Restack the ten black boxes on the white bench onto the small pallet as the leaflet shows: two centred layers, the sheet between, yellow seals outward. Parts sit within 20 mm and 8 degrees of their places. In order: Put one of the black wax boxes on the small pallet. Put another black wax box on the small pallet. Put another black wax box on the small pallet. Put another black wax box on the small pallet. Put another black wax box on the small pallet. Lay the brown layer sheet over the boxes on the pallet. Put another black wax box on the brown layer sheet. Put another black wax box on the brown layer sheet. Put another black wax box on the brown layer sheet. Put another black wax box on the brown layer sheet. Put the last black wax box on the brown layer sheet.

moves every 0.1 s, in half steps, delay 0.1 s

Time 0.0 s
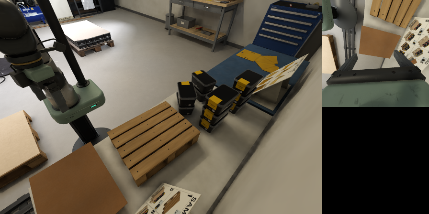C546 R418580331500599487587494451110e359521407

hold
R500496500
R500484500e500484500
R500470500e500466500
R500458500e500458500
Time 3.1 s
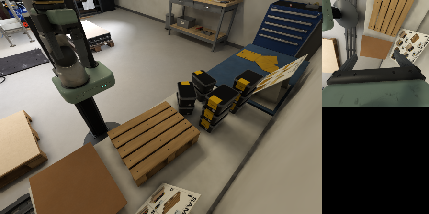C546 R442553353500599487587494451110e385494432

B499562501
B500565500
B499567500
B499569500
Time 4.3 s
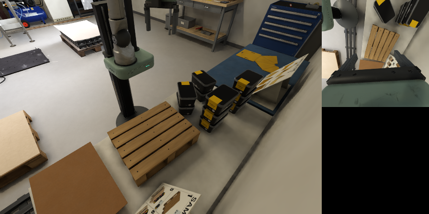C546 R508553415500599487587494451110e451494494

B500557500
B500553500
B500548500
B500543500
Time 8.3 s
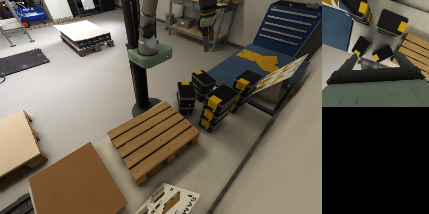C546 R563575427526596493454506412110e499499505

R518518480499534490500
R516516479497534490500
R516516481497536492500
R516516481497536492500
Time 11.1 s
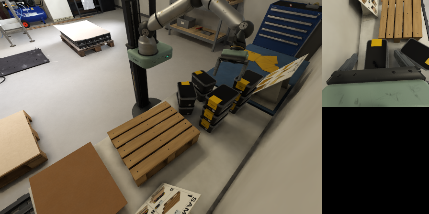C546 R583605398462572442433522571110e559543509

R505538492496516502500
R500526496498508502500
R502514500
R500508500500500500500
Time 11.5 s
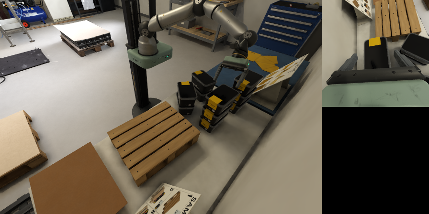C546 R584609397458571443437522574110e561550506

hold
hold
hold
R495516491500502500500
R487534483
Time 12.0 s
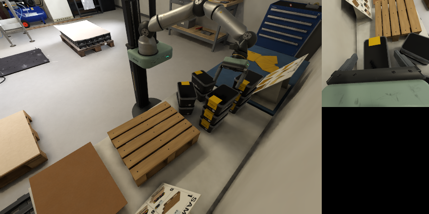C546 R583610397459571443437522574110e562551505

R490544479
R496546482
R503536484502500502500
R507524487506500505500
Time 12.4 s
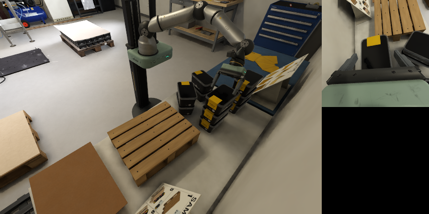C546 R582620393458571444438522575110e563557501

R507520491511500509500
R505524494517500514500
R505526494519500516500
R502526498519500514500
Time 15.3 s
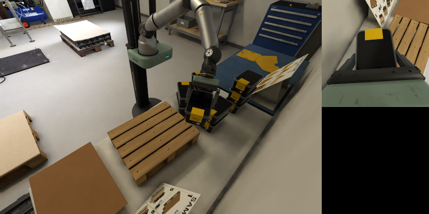C546 R542619364481573435404500527109e540535482

R412504446500464500500
R412504446500464500500
R418504450500466500500
R422502453498468500500
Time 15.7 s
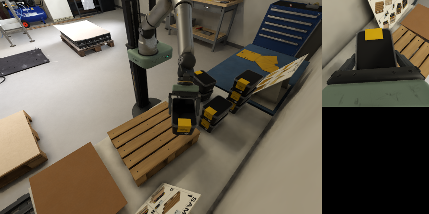C546 R523621352499574433400499500109e514527467

R426502455498468500500e361498441
R424500453500468498500e354512447
R422500451500468498500
R420502451498466500500
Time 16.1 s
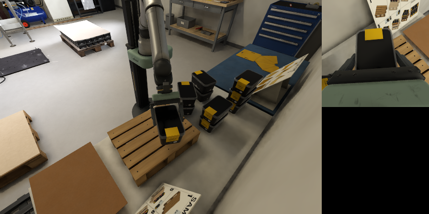C546 R507623342516574435403500475109e482530455

R416502450496466500500
R412504448498466498500
R412510450498466498500
R418522452496468498500
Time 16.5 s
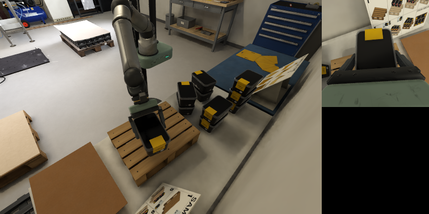C546 R486627330535574443415500447109e452547447

R433530462496476498500
R460532478498486498500
R485524493
hold
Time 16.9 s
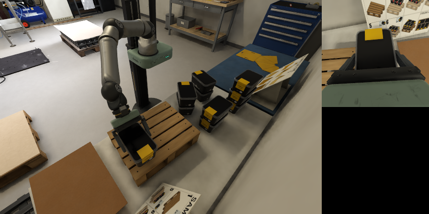C546 R479633326541573446420500439109e444563444

R498498502500500500500
R500496502
hold
hold
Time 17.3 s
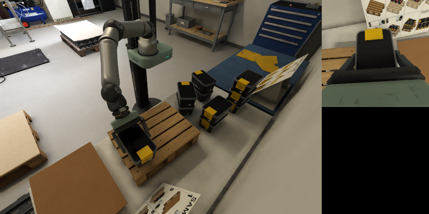C546 R479634326541573446420500439109e444563443

R500510500
R500526500
R500538502
R498536502
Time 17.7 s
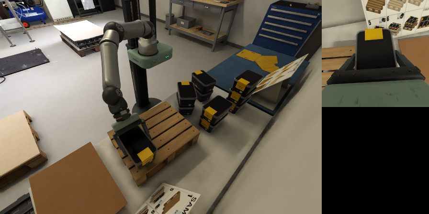C546 R479639326541573446420500439109e444566442

R498528502
R500516500
R500506502
hold
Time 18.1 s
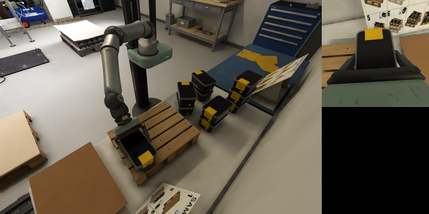C546 R479644326541573445420500439109e443569442

hold
hold
R500500500500500500510
hold
hold
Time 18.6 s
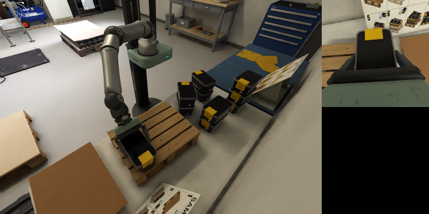C546 R479644326541573445420499439110e443569442

hold
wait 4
R500502500
hold
hold
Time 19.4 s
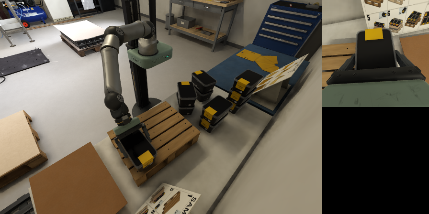C546 R479645326541573446420500439110e443570442

hold
R500486500
R500470500
R500454502
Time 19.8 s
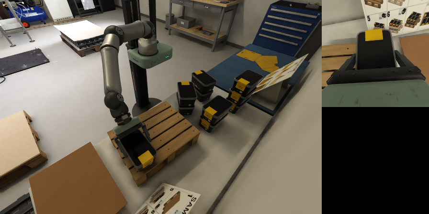C546 R479641326541573445420500440110e444567442

R504444504
R521436514502508500500
R542440526504518498500
R565458540506526499500
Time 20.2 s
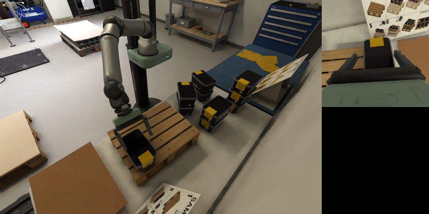C546 R484628329538574444417501445110e447554446

R578478551508532499500
R585490556508536499500
R583496556508536499500
R581498556508536497500
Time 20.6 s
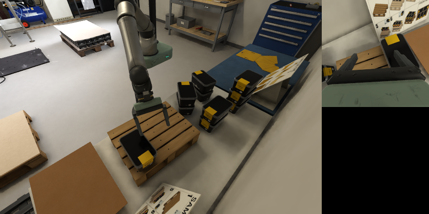C546 R502625341524577440405505469110e469534452

R583496558508536497500
R585496558508536497500
R585496558508536497500
R585498558506536497500
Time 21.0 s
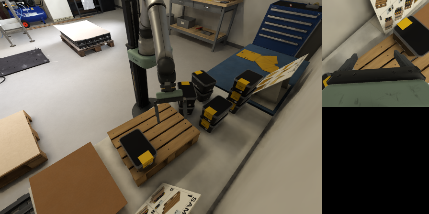C546 R520624354510580440401510497110e500525462

R587498558506536497500
R589500558507536495500
R589498558507536495500
R587498560505536494500
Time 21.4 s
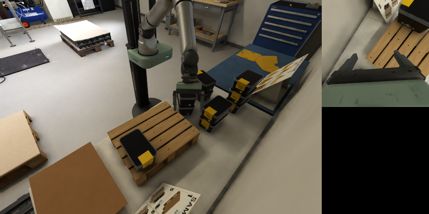C546 R539623367497582443404514525110e527527476

R587498560505534494500
R589498558505534494500
R587498558503536494500
R587500560503536492500
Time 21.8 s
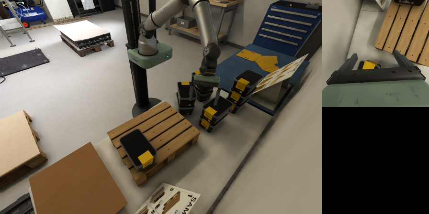C546 R561623382485584448417518553110e545534490

R587500558503534492500
R585510558501534492500
R579520555501532494500
R557530539500524496500
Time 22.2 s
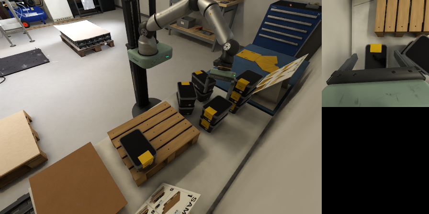C546 R578625394478586453432521570110e556544499

R532536521500514496500
R515528509
R506516503
R500508500500500500500
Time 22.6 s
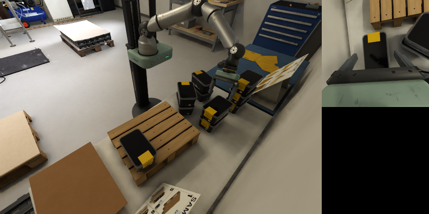C546 R582631396477586455437522575110e559549500

hold
hold
hold
R495516491
R491534483
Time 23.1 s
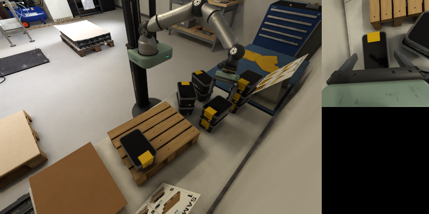C546 R582632396477586455437522575110e559550499

R492544479
R496544480
R503534484502500502500
R507524487506500505500
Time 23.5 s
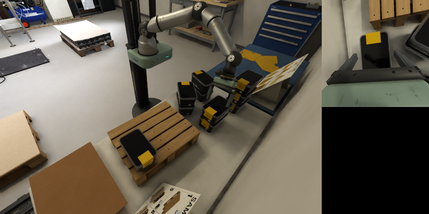C546 R581641392476586455437521575110e560557494

R507522491511500509500
R507524495517500514500
R504528496519500516500
R500526498519500514500
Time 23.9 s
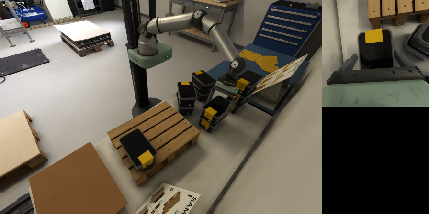C546 R582645390468588464436509577110e559566485

R500518500511500509500
hold
R500500500
hold
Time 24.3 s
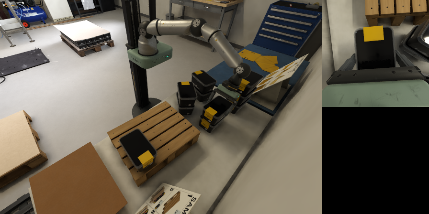C546 R582649390463588470436500577110e558570481

hold
R500500500500500500480
hold
hold
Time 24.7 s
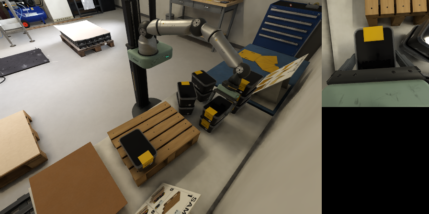C546 R582648390463588470436500577109e558570481

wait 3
R498486498500498500500
R494470495500496500500
R475448484500486498500
R456438474500476500500
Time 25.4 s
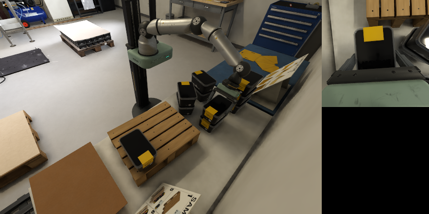C546 R580643389466588468432500573109e557564482

R443446467500470500500
R439462464500466500500
R437474462500464500500
R435480462500464502500
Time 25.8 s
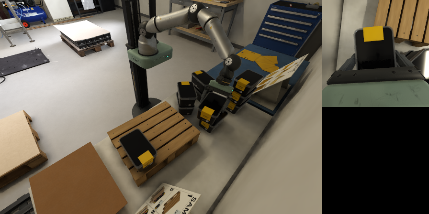C546 R566635380475588460415500553109e550549482

R437486464500466500500
R437486464500466500500
R437486464500466500500
R437486464500466500500
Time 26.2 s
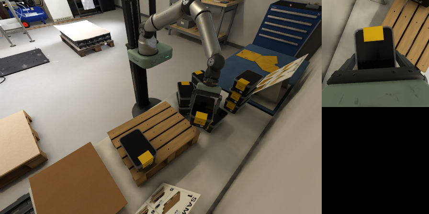C546 R550633371488588455403500525109e539539476

R437486464500466500500
R435486464500464500500
R435486464500464500500
R437486464500466500500
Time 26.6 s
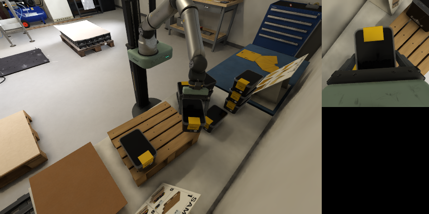C546 R538631363500588453400500500109e521532466

R439486466500466500500
R437486466500464500500
R435486466500464500500
R435486466500466500500
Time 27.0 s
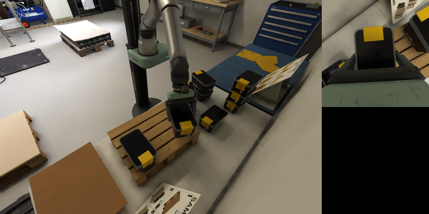C546 R524629355512588455404500473109e500530457

R437490466500466500500
R437494466500464500500
R439504466498466500500
R444516471498470498500
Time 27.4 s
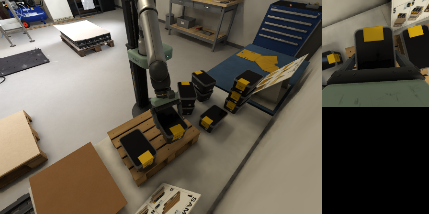C546 R510629348524588460415500448109e480535450

R463524483500480500500
R481524492500490500500
R498512498
hold
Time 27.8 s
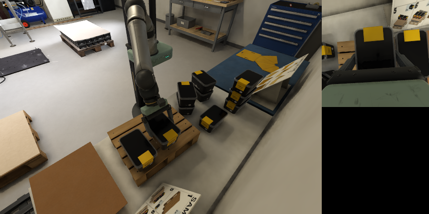C546 R504634345529588463421500439109e473541446

R500494502
hold
R500498500
R500512500
